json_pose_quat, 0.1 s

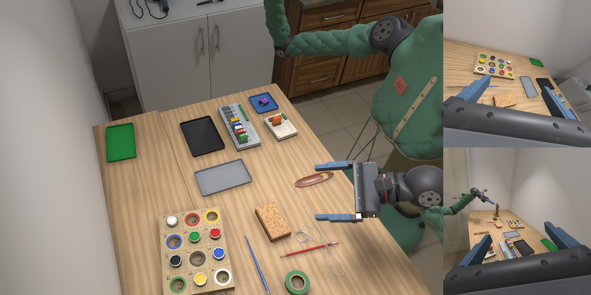R 566 -404 1226, 49 87 -7, 81 -43 41, 110. L 692 342 1096, 80 -46 -38, -38 -88 27, 107. Camera 1028 702 1758, -18 -63 -75, -96 29 -1
{"right": {"position": [0.566, -0.404, 1.226], "rotation": [0.212, -0.542, -0.492, -0.648], "gripper": 0.110}, "left": {"position": [0.692, 0.342, 1.096], "rotation": [0.221, 0.826, -0.094, 0.510], "gripper": 0.107}}

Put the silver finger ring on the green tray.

{"right": {"rotation": [0.211, -0.542, -0.492, -0.648]}, "left": {"position": [0.693, 0.330, 1.060], "rotation": [0.191, 0.865, -0.077, 0.457], "gripper": 0.067}}
